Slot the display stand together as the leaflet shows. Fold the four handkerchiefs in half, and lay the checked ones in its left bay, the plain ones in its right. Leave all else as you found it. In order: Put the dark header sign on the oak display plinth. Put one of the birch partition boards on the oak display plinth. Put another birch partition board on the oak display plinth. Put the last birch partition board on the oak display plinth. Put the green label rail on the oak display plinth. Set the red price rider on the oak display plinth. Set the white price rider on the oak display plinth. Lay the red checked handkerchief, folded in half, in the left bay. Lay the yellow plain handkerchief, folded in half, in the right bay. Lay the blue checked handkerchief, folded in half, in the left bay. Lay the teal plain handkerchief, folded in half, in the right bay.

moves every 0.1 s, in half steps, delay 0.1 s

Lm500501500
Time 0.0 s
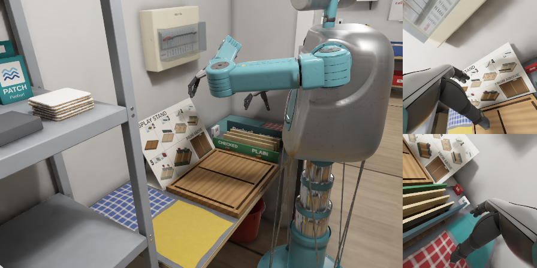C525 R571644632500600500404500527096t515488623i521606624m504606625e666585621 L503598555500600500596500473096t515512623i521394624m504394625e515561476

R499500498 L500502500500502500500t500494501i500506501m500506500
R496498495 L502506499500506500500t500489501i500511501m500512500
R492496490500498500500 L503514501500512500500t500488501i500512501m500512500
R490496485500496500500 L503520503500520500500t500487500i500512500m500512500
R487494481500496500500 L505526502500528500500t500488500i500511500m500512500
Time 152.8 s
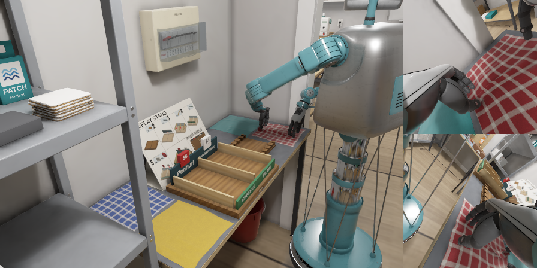C525 R623680625495600505429499429049t514515625i522579626m504578626e711621643 L585679653501600501442501418030t515476624i522431626m504431625e560600571

R501500504496508500500
R501500504496508500500i499499499 L502500499502498499500
R503500503497506499500i500499500 L501504497501498497500
R503498501498506501500 L501506497
R503500501498508501500 L502508499500498500500
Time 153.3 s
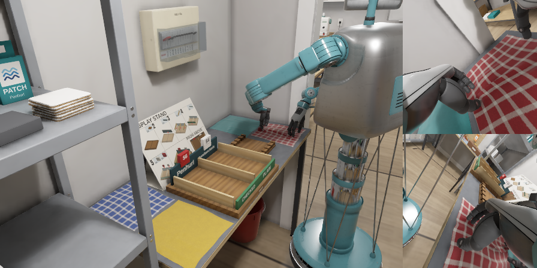C525 R624680626495600502425498434050t515514624i521579625m504579625e713621643 L585679653502600502444503417030t515476624i522431626m504431625e560601570

R503502501497508499500 L502510499
R501504502497506499500 L500512500
R501504502497504499500 L500510500
R501508502 L501506502
R500510500 L500504500
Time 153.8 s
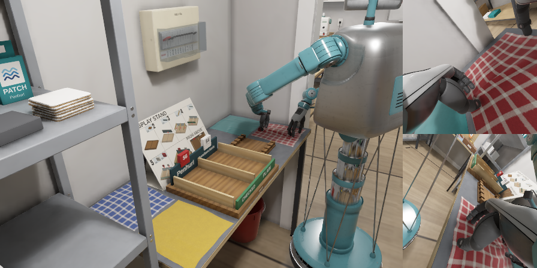C525 R625681627496600500422497438050t515514624i522579626m504579625e713622642 L585682653502600502445503417030t515476624i522431626m504431625e562602570

R500508500 L500504500
hold
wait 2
R500502500 L500502500
R500504500 L500504500
R500506500 L500504500
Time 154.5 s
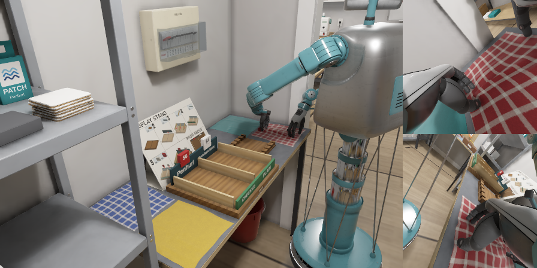C525 R625683627496600500422497438050t515514624i522579626m504579625e713622642 L585683653502600502445503417030t515476624i522431626m504431625e562603570

R500506500 L500504500
R499506498 L500506500
R499506498 L500508500
Rt500501501 L500508500
hold
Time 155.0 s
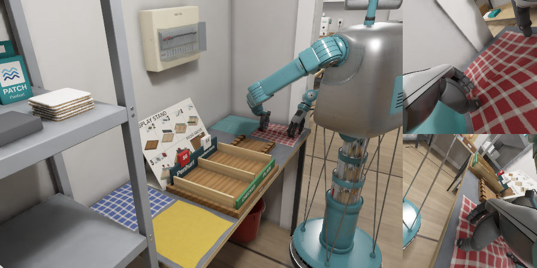C525 R624683626496600500422497438051t514513624i522579626m504579625e713622642 L585683653502600502445503417030t516476624i522431626m504431625e563603571

Rt501502501 Lt499499501
hold
Rt501502500 Lt499498501
hold
Rt501503500i500498500m500498500 Lt499496500i500502500m500502500
Rt501506500i500495500m500495500 Lt499492499i500506500m500505500
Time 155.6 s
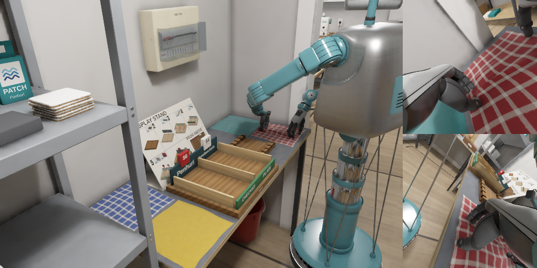C525 R624683626496600501422498438051t515513625i522579626m504579625e713622642 L585683653502600502445502417030t516476625i522431626m504431625e563603571

Ri500494500 L499508498m500505500
Ri500494500m500495500 L499506498t499497499i500506500m500505500
R500504500t500501500i500494500m500495500 Li500506500m500505500
Ri500494500m500495500 L502504499i500506500m500505500
Ri500494500m500495500 Li500506500m500505500
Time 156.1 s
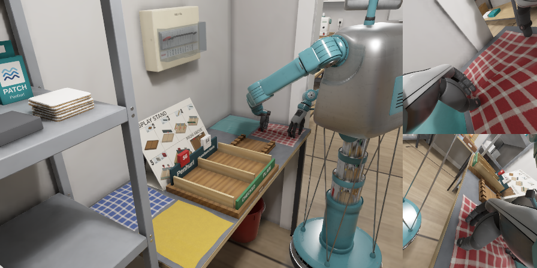C525 R625683626497600500422498438041t515514625i521569626m504571625e713622642 L585683653502600502445502417019t515474625i522440626m504439626e562603571

Ri500494500m500495500 L500504500i499503500m500503500
Ri500494500m500495500 L500506500t500494499i499503499m500501499
Ri500494500m500495500 Lt501489498i499505498m500502499
Ri500494500m500495500
Ri500494500m500495500
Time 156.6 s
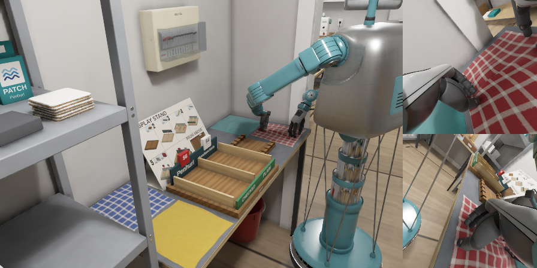C525 R624683626496600500422497438033t515513625i521560626m504563625e713622642 L585683653502600502445502417007t516467623i520447624m504443625e562603571

Ri500495500m500495500 Li500502499m500502499
Rm500495500 L500506500t500497500
Rt500506500m500499500 Li500502500
R500506500t501510499i499495498m500499499 Lm500501500
Rt501514499i499493498m500498499 Lt500497499i500502500
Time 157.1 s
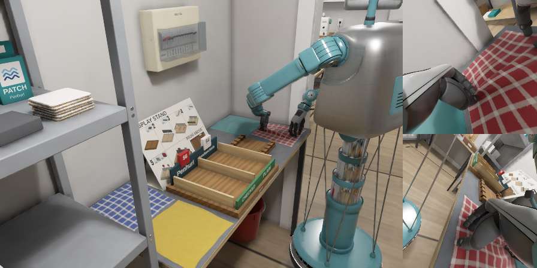C525 R625683626496600500422497438027t515514625i521555625m504558625e713622642 L585683653502600502445503417002t516464623i521449624m504445624e563603571

R500506500t501514498 Lt500496499i500502499m500502500
Ri500496499m500498500 Li500502499
R500504500t501508499i500497500m500497500
Ri500497500
R500504500t501505499i500497499m500497499
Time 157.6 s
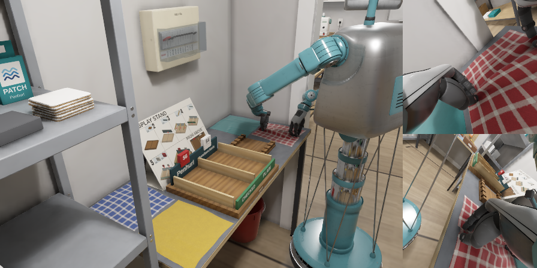C525 R625684627496600500422497438009t515527623i521548624m504554625e713622642 L585684653502600502445503417001t516464623i521449624m504447624e563603571

Rt500506500i500496499m500497500
Rt500506499
R499506498i500497499m500497500
Rt501505499i500496498m500497499
Rt501506499m500497499
